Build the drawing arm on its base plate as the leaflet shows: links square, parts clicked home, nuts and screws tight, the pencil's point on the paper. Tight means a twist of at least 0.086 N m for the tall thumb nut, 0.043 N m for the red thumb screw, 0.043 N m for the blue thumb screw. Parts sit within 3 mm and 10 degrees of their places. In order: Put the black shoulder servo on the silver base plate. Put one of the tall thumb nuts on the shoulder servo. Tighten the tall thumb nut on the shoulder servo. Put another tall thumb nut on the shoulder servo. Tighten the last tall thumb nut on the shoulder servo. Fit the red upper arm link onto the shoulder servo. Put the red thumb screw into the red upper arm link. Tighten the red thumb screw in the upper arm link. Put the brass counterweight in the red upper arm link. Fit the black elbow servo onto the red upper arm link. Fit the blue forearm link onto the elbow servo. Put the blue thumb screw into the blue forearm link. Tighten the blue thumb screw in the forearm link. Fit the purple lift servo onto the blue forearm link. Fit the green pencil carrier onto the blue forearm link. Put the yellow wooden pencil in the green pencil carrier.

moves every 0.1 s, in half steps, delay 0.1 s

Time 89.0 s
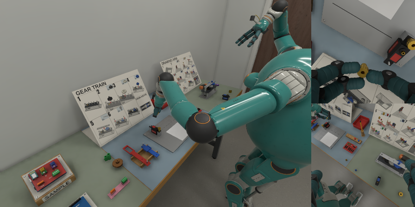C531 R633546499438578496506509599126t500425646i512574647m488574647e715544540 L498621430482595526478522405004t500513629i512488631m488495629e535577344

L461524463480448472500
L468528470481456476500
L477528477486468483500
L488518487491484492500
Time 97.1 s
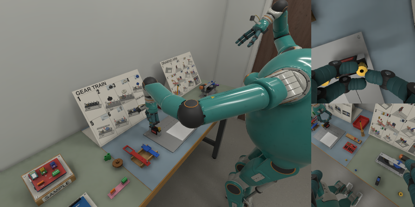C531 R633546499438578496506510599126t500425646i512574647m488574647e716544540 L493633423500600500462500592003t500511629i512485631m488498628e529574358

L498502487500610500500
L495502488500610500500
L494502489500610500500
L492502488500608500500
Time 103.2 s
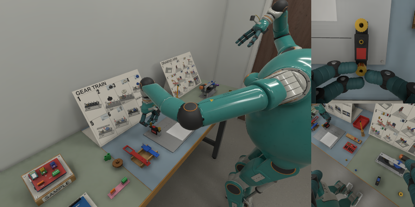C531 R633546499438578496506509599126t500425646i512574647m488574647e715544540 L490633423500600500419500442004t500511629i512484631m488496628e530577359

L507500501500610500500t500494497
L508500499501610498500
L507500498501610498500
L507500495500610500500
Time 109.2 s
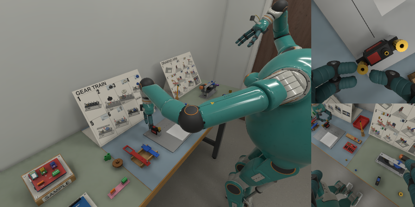C531 R633546499438578496506509599126t500425646i512574647m488574647e715544540 L490633421500600500524500403014t500516630i512484631m488485631e530580359

L500500500500502500500t500496500i500499500m500505500
L501500498500502500500t500497500m500505500
L501500498500504500500t500499500m500505500
L500500500500510500500t500502500m500505500
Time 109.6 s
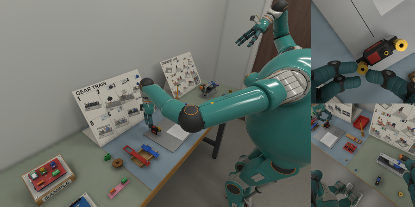C531 R633546499438578496506509599126t500425646i512574647m488574647e715544540 L490633421500600500522500403007t500512630i512484631m488491631e530580359

L500502503500548500500t500500499i500502499m500500499
L500502506500588500500t500498498i500504498m500500498
L500500506501606498500t500495497i500505498m500501498
L500498506501610498500i500505498m500502499
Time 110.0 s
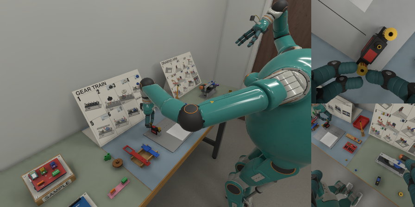C531 R633546499438578496506509599126t500425646i512574647m488574647e715544540 L490633422501600500467500405006t500511629i512485630m488493629e530578359

L503498505500610500500t500495498i500505498m500503499
L505498504500610500500i500506497
L506500502501610498500t500495497m500502499
L507500501501610498500t500494497i500507497m500502499
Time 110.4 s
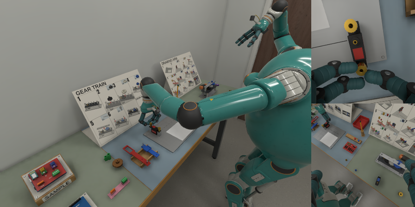C531 R633546499438578496506509599126t500425646i512574647m488574647e715544540 L490633423500600499413500452004t500511629i512484631m488496628e530577360

L507500498501610498500
L508500497500610500500
L508500494500610500500i500508497
L507500492501610498500
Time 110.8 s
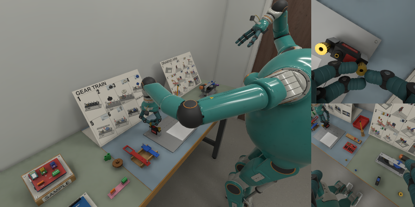C531 R633546499438578496506509599126t500425646i512574647m488574647e716544540 L492633424499600500405500532003t500511629i512485631m488497628e529575359

L505500491501610498500
L502502489500610500500
L501502487500608500500i500507496
L499502486500608500500
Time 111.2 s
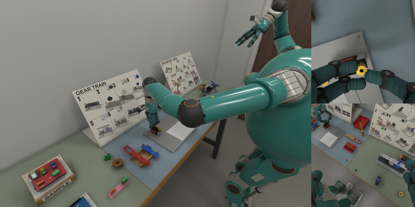C531 R633546499438578496506510599126t500425646i512574647m488574647e716544540 L493633423500600500461500592003t500511629i512485631m488497628e529573358

L496502486500610500500
L495502488500610500500
L492502488500608500500
L491502489500608500500
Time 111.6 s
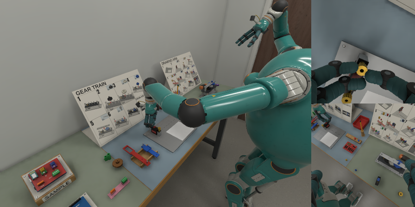C531 R633546499438578496506510599126t500425646i512574647m488574647e715544540 L493633422500600501542500591003t500511629i512485631m488497628e529572356

L489500491500610500500
L489500491500610500500
L488502492502608501500t500493496
L488502495502608501500
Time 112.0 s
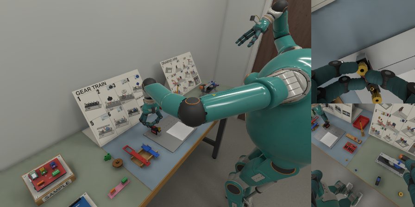C531 R633546499438578496506509599126t500425646i512574647m488574647e715544540 L493633421500600500598500520003t500511629i512485631m488497628e529570355

L487502497500608500500
L487502499500610500500
L489502501501610498500
L490502502501602498500
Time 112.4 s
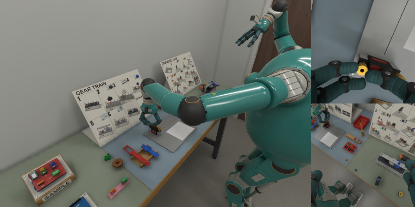C531 R633546499438578496506509599126t500425646i512574647m488574647e715544540 L491633420501600500581500441003t500511629i512485631m488497628e529570356

L493500502500562500500
L494500500500522500500
hold
hold
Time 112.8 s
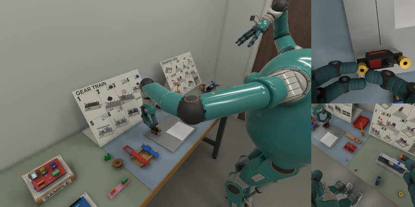C531 R633546499438578496506509599126t500425646i512574647m488574647e715544540 L491633421501600500560499420003t500511629i512485631m488497628e529570357

L497500500500476503500t500495497i500505498
L498500499499450502500t500498499i500502499
L498500499500420500500t500501500i500499500m500499500
L501500498500396500500t500502500i500498500m500498500
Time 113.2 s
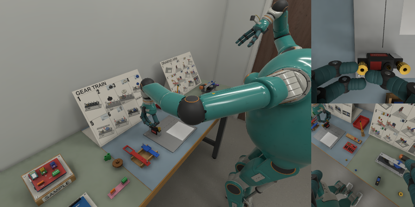C531 R633546499438578496506509599126t500425646i512574647m488574647e715544540 L491633420500600500578500438003t500511630i512485631m488497628e529570357

L504500498499384502500t500503500i500496500m500496500
L506500502499382502500t500504500i500495500m500495500
L506500502500382500500t500506500i500497500m500490502
L506500505500382500500t500505500i500501500m500490503
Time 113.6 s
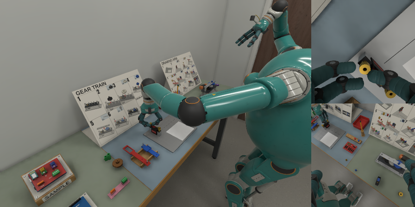C531 R633546499438578496506509599126t500425646i512574647m488574647e715544540 L492633420500600501596500529013t500517630i512481631m488492628e529570355

L505500504499384502500
L505502504499384502500t500500499
L503500505500384500500t500499500m500498501
L503500505500386500500e500514506
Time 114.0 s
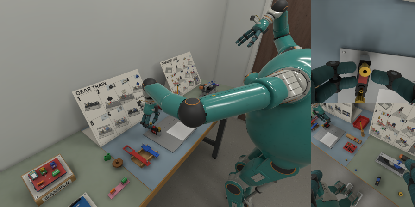C531 R633546499438578496506509599126t500425646i512574647m488574647e715544540 L493633421499600501539500592018t500519629i512483631m488484630e530572356

L500500506498386499500m500499500
L499502504497384500500m500499500
L498500506499384502500
L498500506499384502500
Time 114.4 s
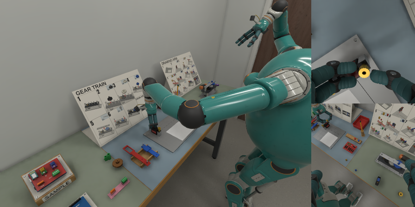C531 R633546499438578496506509599126t500425646i512574647m488574647e715544540 L493633422500600500454500589018t500518630i512483631m488483631e530574357

L496500505500386500500
L495500503500386500500
L494500500497384500500
L494500500497384500500
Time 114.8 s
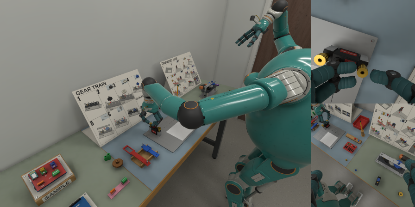C531 R633546499438578496506509599126t500425646i512574647m488574647e715544540 L492633423500600500405500533018t500518630i512483631m488483631e530575358

L494500500499386502500
L496500499499384502500
L494500498500384500500
L494500498500384500500
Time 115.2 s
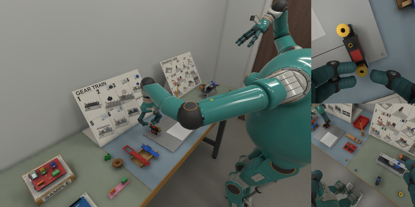C531 R633546499438578496506509599126t500425646i512574647m488574647e715544540 L491633423500600499414500448018t500518630i512483631m488483631e530577359

L497500495499386502500
L500500494499386502500
L500500494500384500500
L500500494500392500500
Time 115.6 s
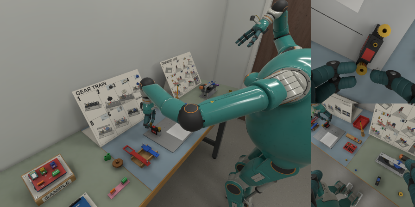C531 R633546499438578496506509599126t500425646i512574647m488574647e715544540 L490633422500600500484500401018t500518630i512483631m488483631e530578359

L500500497500434500500
L500502500500476500500
hold
L500500500
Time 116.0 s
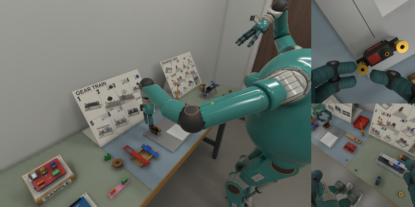C531 R633546499438578496506509599126t500425646i512574647m488574647e715544540 L490633421500600500526500403018t500518630i512483631m488483631e531580358

Lt500495500i500505500m500504500
L500500500500502500500m500505500
Lt500495500i500506500m500505500
L500500500500502500500t500496500i500500499m500505500
L500500500500504500500t500499500m500505500
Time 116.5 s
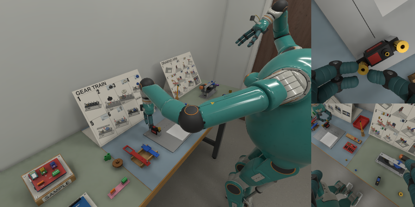C531 R633546499438578496506509599126t500425646i512574647m488574647e716544540 L490633422500600500525500403010t500514630i512486632m488488631e530580359

Lt500502500m500505500
L500500500500510500500m500505500
L500500503500548500500t500499499i500501499m500500499
L499500504500588500500t500495497i500504498m500501498
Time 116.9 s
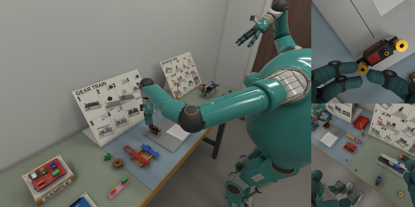C531 R633546499438578496506509599126t500425646i512574647m488574647e715544540 L490633421500600500521500402009t500514630i512485631m488493631e530579359

L502500504500606500500t500493496i500506497m500503497
L502500504500610500500t500493496
L503500505501610498500i500507497
L505500504501610498500m500502499
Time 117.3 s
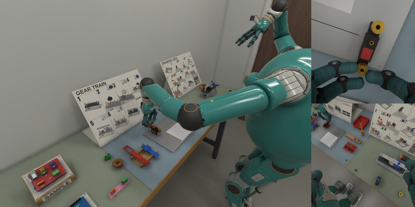C531 R633546499438578496506509599126t500425646i512574647m488574647e715544540 L490633423500600500449500414004t500511628i512485630m488495628e530578359

L506500502500610500500
L506500500500610500500i500508497
L507500498501610498500t500494497m500501500
L507500495501610498500
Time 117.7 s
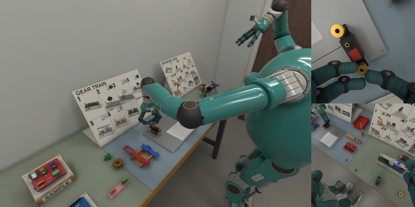C531 R633546499438578496506509599126t500425646i512574647m488574647e716544540 L491633424500600500402500480003t500511629i512485631m488497627e529576360

L507500492500610500500
L505500491500610500500
L505502491500610500500
L504502490500610500500
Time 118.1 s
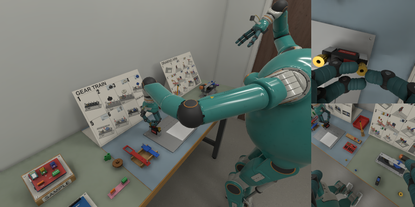C531 R633546499438578496506509599126t500425646i512574647m488574647e716544540 L492633424500600500419500559003t500511629i512485631m488497628e529574358

L502502489500610500500
L499502489500608500500
L498502487501608498500
L496502486500610500500
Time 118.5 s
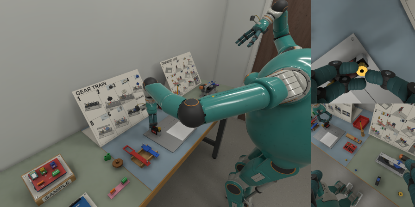C531 R633546499438578496506510599126t500425646i512574647m488574647e715544540 L493633423499600500489500599003t500511629i512485631m488497627e529573357

L495502488500610500500
L494502489500608500500
L491502489500608500500
L489502491500610500500
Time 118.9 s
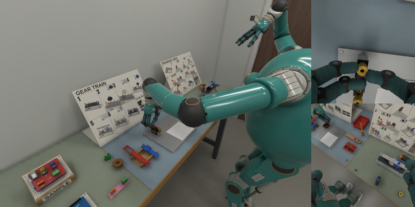C531 R633546499438578496506510599126t500425646i512574647m488574647e715544540 L493633421500600501566500575003t500512629i512486631m488497627e530571356

L490502494500610500500
L488502495500610500500
L488502495500608500500
L489502498500608500500
